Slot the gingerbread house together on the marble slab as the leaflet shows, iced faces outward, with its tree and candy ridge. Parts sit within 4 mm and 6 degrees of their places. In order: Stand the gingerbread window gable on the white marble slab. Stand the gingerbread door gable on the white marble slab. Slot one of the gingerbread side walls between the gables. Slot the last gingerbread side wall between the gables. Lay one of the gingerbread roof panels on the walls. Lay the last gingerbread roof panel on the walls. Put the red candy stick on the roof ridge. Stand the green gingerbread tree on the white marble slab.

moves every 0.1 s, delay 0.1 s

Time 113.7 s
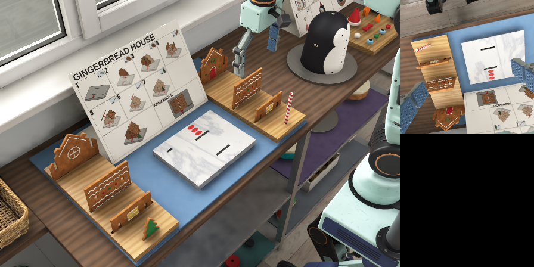C546 R544678494499600500434500425138e615612442

hold
R500498500
R500493500e500493500
R500487500e500486500
R500482500e500481500
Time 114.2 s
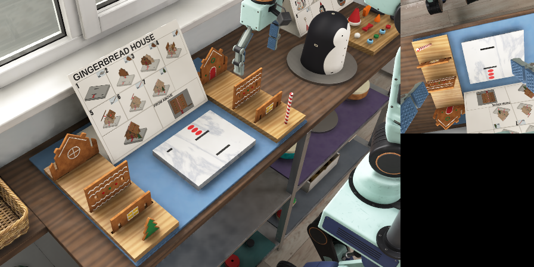C546 R544676494499600500434500425138e615611442

R500477500e500480500
R500475500e500480500
R500477500e500480500
R500480500e500480500
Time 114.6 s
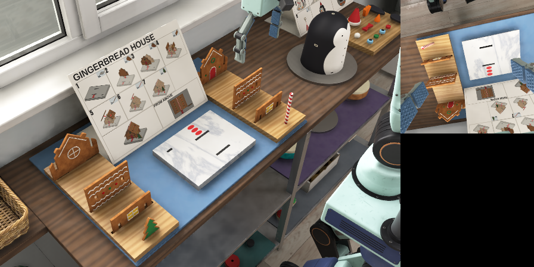C546 R544666494499600500434500425138e615603442

R500480500e500480500
R500479500e500479500
R500479500e500479500
R500480500e500479500
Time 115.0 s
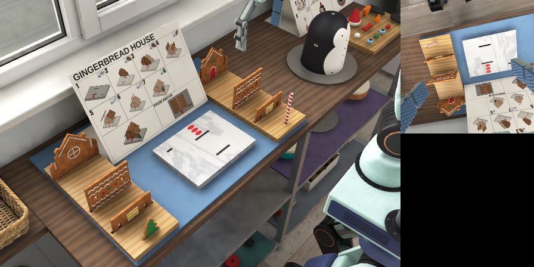C546 R545657494499600500434500425138e615594442

R500480500e500479500
R500480500e500479500
R500479500e500479500
R500481500e500480500
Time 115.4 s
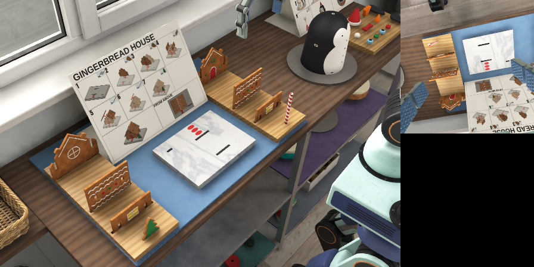C546 R545647494499600500434500425138e615583442

R500481500e500480500
R500482500e500479500
R500486500e500480500
R500492500e500487500
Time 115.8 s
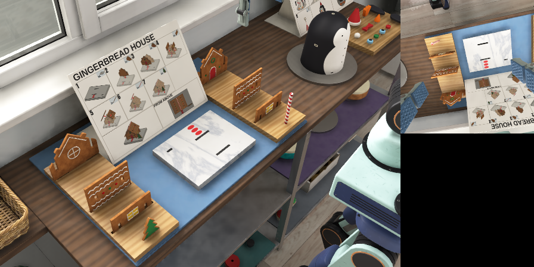C546 R545640494499600500434500425138e615576442

hold
hold
hold
hold
hold
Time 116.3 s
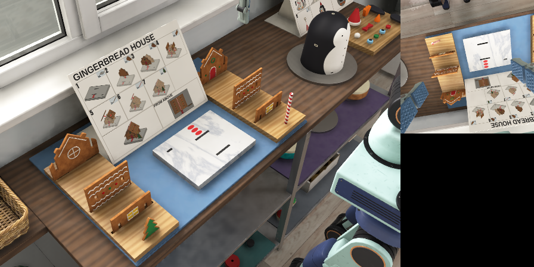C546 R545639494499600500434500425138e615573442

B500501500
B501504499
B501509499
B502515498
R499500499 B503519497
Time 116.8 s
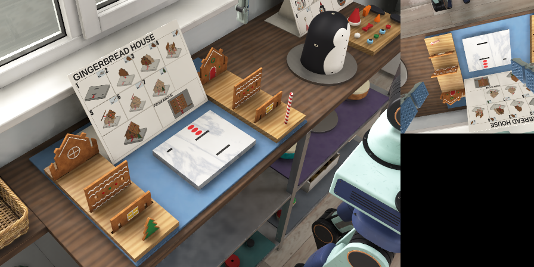C546 R543639494499600500434499425138e614573440

B504523497
B504527497
B505530496
B505533495
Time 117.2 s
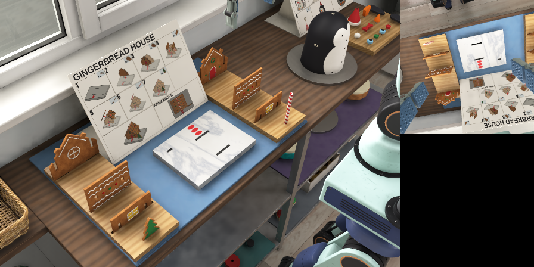C546 R536639488499600500433500426138e606573434

B505535495
B506536495
B506536495
B506537494
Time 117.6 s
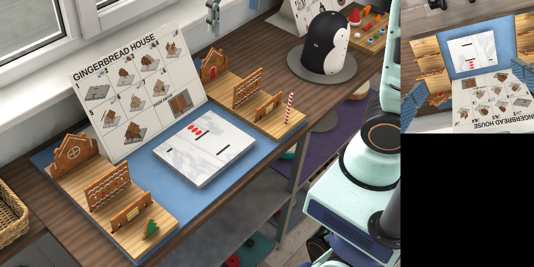C546 R526639479499600500432500427138e595573425

B506537495
B506536495
B505534495
B505532495
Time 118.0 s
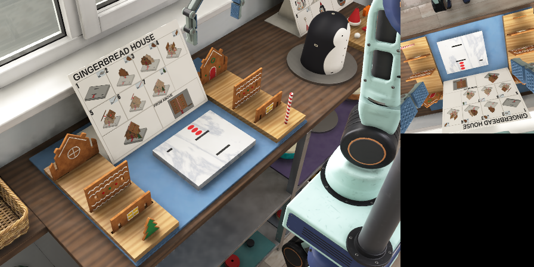C546 R514639471499600500431500428138e582573415

B504529496
B504525497
B503521497
B503516498
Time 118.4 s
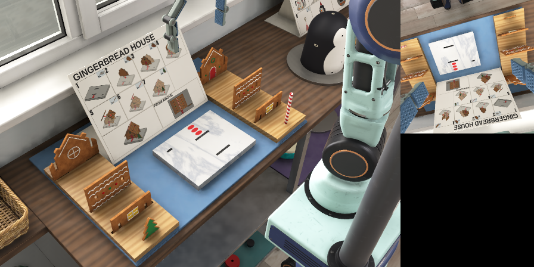C546 R504639464499600500430500429138e572573408

B502512498
B501508499
hold
hold
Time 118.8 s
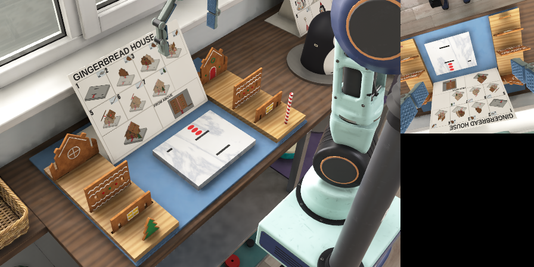C546 R500639461499600500429500429138e568573404

hold
hold
hold
hold
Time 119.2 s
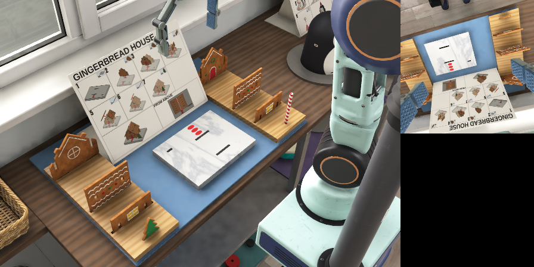C546 R500639461499600500430500429138e568573404

R499501500500501500460
R494505501500503500460
R487511501499507500460
R476519502499512501460
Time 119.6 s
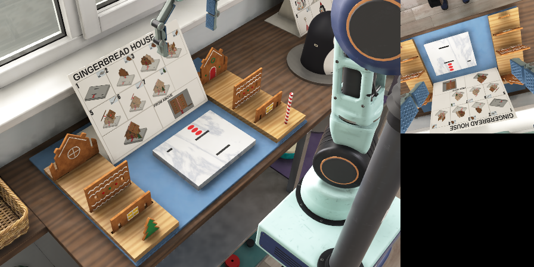C546 R499640461499600500428500431133e567573405

R466527504499517502460
R457535504498523502460
R451540505497526501460
R449541505497527501460
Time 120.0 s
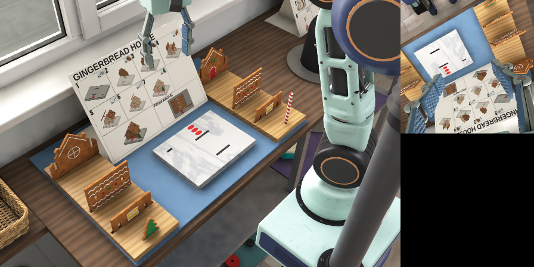C546 R486651463497600498413497451079e556575410

R448541505497528502470
R448542506497528502500
R449542506497527502500
R448542505497528502500
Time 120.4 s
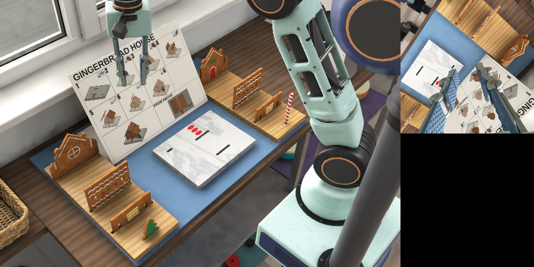C546 R461671465495600494400495495034e531588419

R448541505497528501500
R448542506497528501500
R448542506496527501500
R449542505496527501500
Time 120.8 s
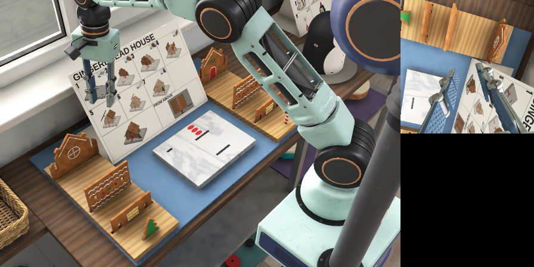C546 R441687467492599491405495531034e517601424

R452540506497525501500
R459536505497522501500
R469529504497517501500
R480521503498511501500
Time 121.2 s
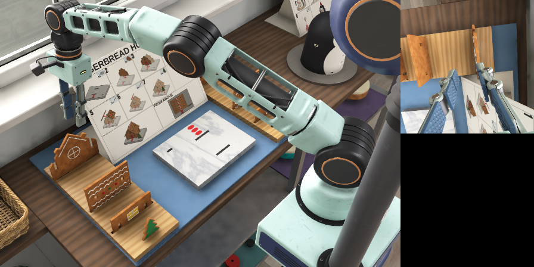C546 R421704469490599488422499563034e503626431

R489513502499505501500
R496505501
hold
hold
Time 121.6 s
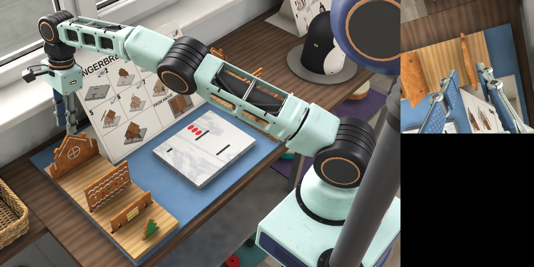C546 R416711470488598487429501571034e500637434

hold
hold
hold
R499503500
R499508499
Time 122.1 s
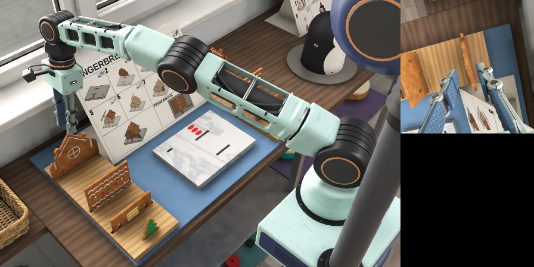C546 R416710470488598487429500570034e500637434

R500514499500501501500
R500519499
R500521499
R499521500
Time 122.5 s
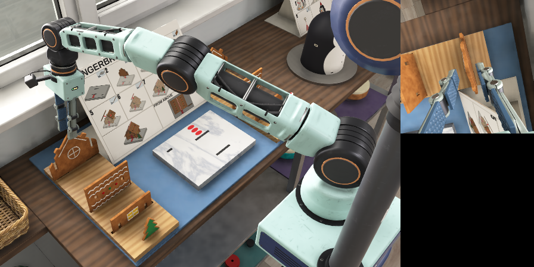C546 R415717469487598487430500571034e499637433

R500516500
R500510500
R500504500
hold
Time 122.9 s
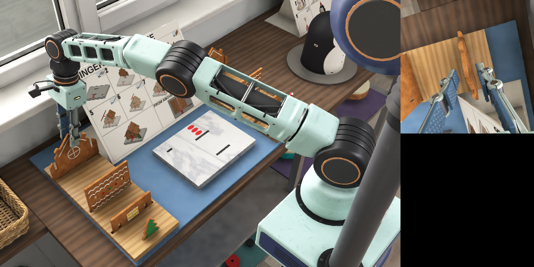C546 R415723469487598487430500571034e499639433

hold
R500500500500500500466
R500500500
hold
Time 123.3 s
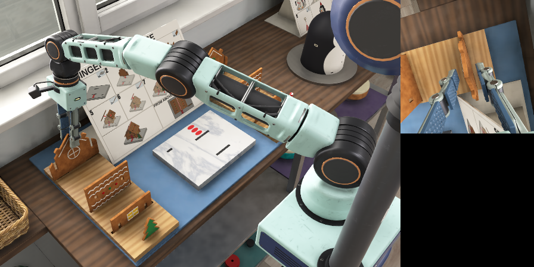C546 R415723469487598487430500571032e499639433

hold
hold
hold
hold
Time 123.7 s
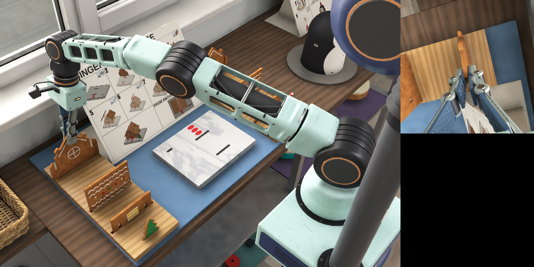C546 R415723469487598487430500571006e499639433

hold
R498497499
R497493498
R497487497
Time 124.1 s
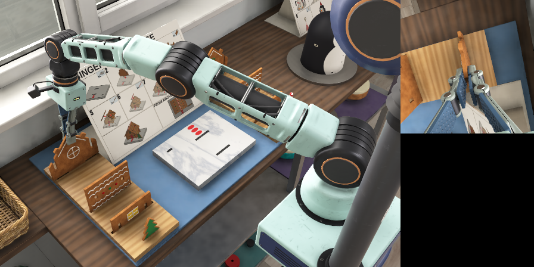C546 R415722469487598487430500571006e499640433

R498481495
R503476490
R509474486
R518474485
